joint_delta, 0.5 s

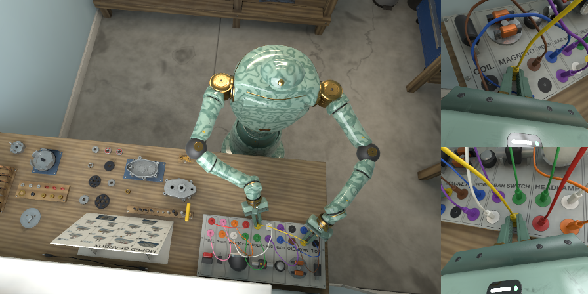R joints 101 21 -108 91 60 -60 92, 649 -33 49, 68 22 -70, 31 -95 1, 11. L joints 93 39 -94 73 99 -40 7, 711 190 49, 57 -42 -71, -60 -80 0, 11. Torso joints 267. Base. Camera 800 -202 1477, -34 -2 -94, -7 100 1

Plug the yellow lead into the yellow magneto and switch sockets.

R516498487502523504497489 L506501500507503488507489 T499 B500500500
